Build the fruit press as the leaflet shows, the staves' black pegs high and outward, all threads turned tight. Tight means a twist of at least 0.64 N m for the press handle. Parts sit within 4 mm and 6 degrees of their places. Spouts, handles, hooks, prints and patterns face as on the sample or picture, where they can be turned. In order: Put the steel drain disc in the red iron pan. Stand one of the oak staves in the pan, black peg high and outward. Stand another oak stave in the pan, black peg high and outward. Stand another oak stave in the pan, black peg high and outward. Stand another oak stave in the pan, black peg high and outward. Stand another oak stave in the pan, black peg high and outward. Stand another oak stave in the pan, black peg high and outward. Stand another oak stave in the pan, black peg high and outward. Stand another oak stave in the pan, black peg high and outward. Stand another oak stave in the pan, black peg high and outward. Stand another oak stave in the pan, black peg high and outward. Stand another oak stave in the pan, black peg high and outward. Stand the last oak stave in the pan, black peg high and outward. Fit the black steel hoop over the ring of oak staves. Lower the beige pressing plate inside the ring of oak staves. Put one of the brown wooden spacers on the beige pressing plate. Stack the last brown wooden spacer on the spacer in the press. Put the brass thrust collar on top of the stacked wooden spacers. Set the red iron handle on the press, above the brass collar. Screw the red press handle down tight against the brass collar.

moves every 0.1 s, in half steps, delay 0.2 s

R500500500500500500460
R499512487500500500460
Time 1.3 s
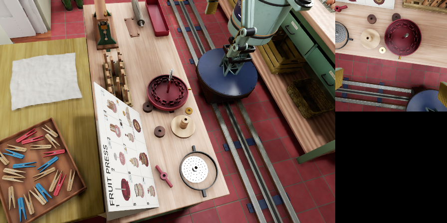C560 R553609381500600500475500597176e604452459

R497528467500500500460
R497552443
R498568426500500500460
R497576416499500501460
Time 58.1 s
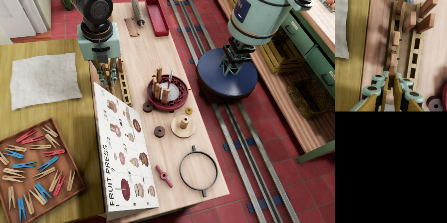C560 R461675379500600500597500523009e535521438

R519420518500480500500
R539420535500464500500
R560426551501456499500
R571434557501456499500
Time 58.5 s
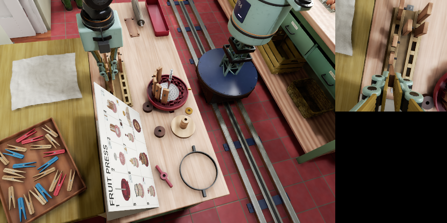C560 R463664381499600500594501533009e538514441

R578442556504456496500
R582442552504456496500
R584442545504454496500
R589442538503454494500
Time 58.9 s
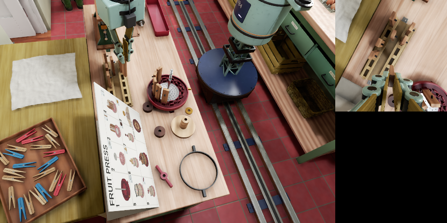C560 R478650392498600498579503561009e549492449

R592440527503456494500
R595444516506456495500
R600454506504454496500
R601476498504454496500
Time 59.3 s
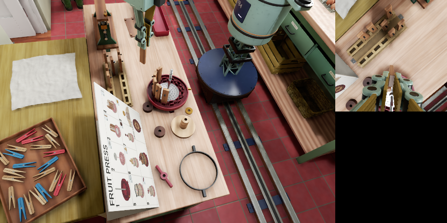C560 R496638400498600498555503583009e562475457

R584522494503456494500
R563568495503456494500
R533602497502454496500
R514608498500454497500
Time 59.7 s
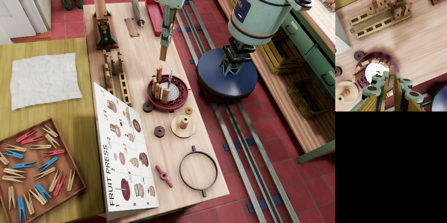C560 R515637399498600500525500597009e575466458

R504594499499454499500
R500572500497458500500
R500544500499466501500
R500526500499474501500
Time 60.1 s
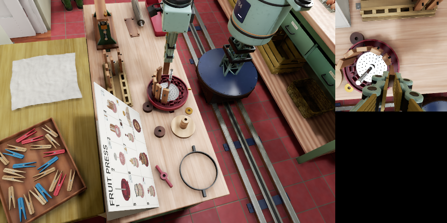C560 R518657399501600501492499600009e568477449

R501512499499484501500
R500506500499492501500
hold
hold
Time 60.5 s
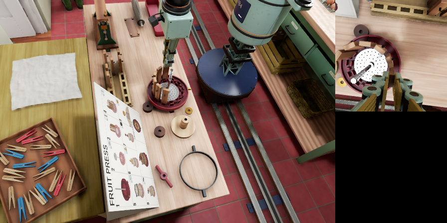C560 R518663399500600500476500597009e565480446

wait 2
R501502501
R501506501
R500510503
R500510500
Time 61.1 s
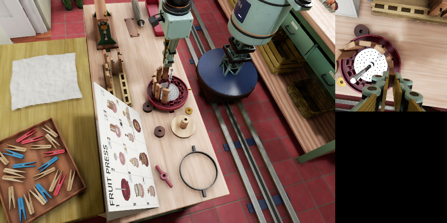C560 R518663399500600500475500597009e565480446

R500510500
R500512500
R500512500
R500512500
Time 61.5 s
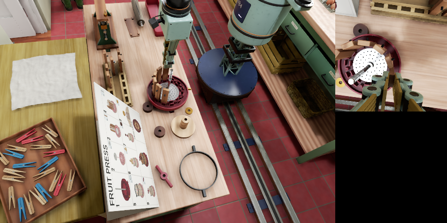C560 R518665400500600500475500597009e564482446

R500512500
R500510500
R500506500
hold
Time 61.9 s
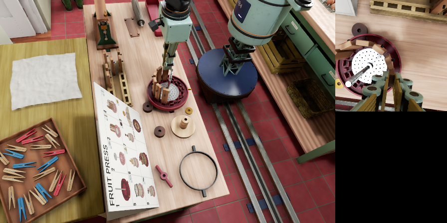C560 R518667399500600500475500597009e563483444

hold
R500500500500500500515
hold
hold
hold
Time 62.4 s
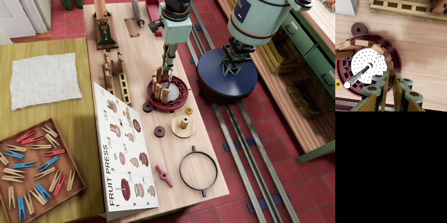C560 R518668399500600500475500597009e563484444

hold
hold
hold
R500474500500492500500
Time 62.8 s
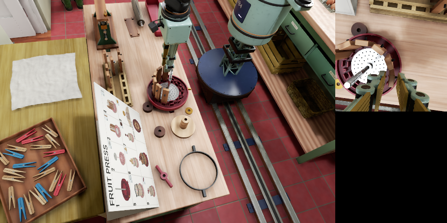C560 R518668399500600500475500597025e563484444

R492448500500482500500
R461446495500464500500
R424468488500448500500
R400490482501440499500
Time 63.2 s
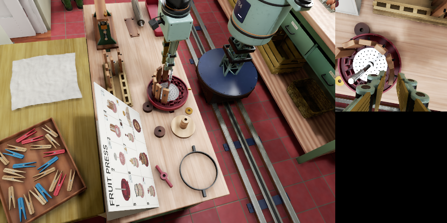C560 R518663399500600500470500595025e565481446

R395496482500438500500
R392506482500438500500
R392506485500438503500
R393506483498438504500
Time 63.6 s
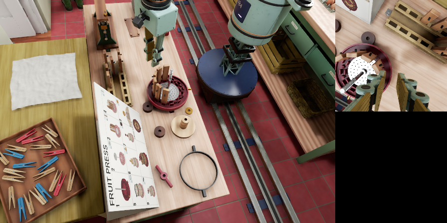C560 R500658396501600500435501576025e558485448

R393504483498438504500
R393506483498440504500
R396508483498440504500
R414516486498438504500
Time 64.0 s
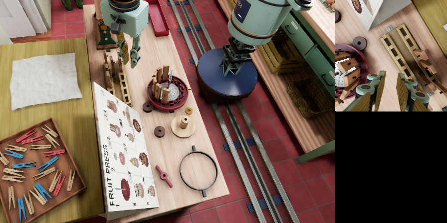C560 R478659393502600501408501539025e546497448

R437526490498440504500
R465526494497452506500
R482522498497464506500
R497512500498478504500
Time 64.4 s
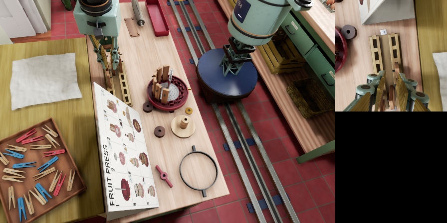C560 R460662390502600501400502496025e537510447

R500508500500490503500
hold
hold
hold
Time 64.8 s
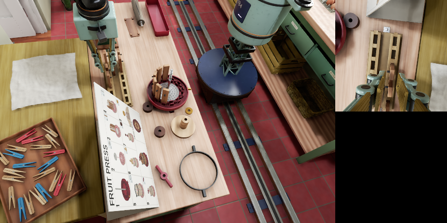C560 R458665390500600500403500477025e535512446

R500516500
R497532500500498500500
R497542500
R497536500
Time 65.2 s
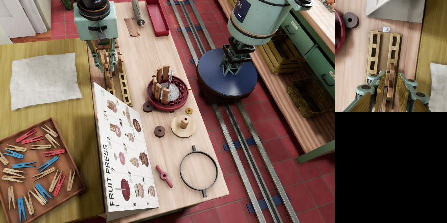C560 R458666390500600500403500478025e535512446

R500526500
R500520500499500501476
R500512500
hold
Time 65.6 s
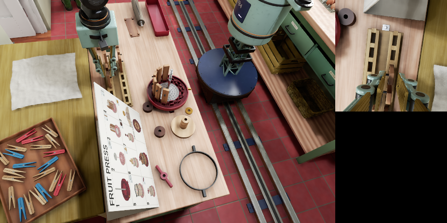C560 R458673390500600500403500477025e533517445

R500502500
hold
hold
hold
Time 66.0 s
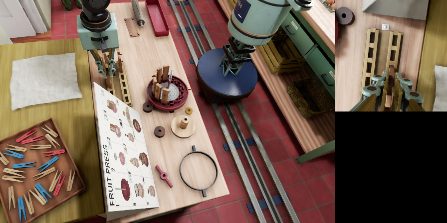C560 R458675390500600500403500477010e533517445

hold
R500472500
R503444497500504500500
R522422483500518500500
R543426467501532499500
